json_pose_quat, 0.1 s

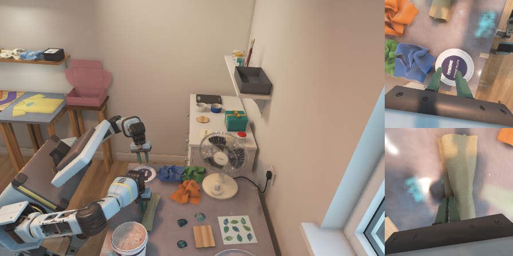R 561 10 20, 14 1 -99, 99 0 14, 5. L 521 272 117, 17 -13 -98, -99 1 -17, 32. Base. Camera 786 -988 1129, 0 86 -52, 100 3 6
{"right": {"position": [0.561, 0.010, 0.020], "rotation": [0.047, 0.704, 0.707, 0.050], "gripper": 0.005}, "left": {"position": [0.521, 0.272, 0.117], "rotation": [0.013, -0.697, 0.709, -0.108], "gripper": 0.032}, "base": [0.000, 0.000, 0.000]}

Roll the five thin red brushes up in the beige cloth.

{"right": {"position": [0.563, 0.011, 0.019], "gripper": 0.007}}
